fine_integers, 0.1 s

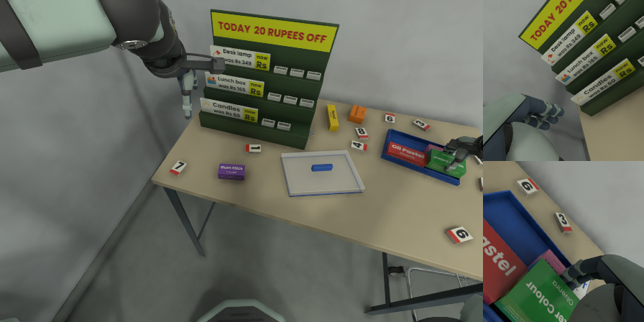R 514 -634 47, 0 2 -100, 85 -53 -1, 55, tips 13 4 105, 20 72 106, 5 72 105, -8 35 49. L 525 88 279, 0 0 -100, -100 0 0, 81, tips 13 10 103, 18 -89 104, 3 -89 105, -11 -90 102. Base. Camera 130 -5 567, 62 -2 -79, -4 -100 0
51412,-63427,4696,-27371,-15111,-207,5505,1262,424,10484,1993,7206,10564,538,7172,10489,-813,3505,4881,52539,8773,27883,22207,-22217,-45,8060,1262,1029,10332,1773,-8900,10427,337,-8949,10526,-1055,-9013,10209,0,0,0

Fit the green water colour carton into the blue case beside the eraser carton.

51440,-63431,4361,-27379,-15122,-218,4019,1259,983,10496,1981,7034,10570,534,6918,10493,-811,3508,4872,52534,8767,27886,22205,-22212,-27,8060,1262,1029,10332,1773,-8900,10427,337,-8949,10526,-1055,-9013,10209,-1,4,3
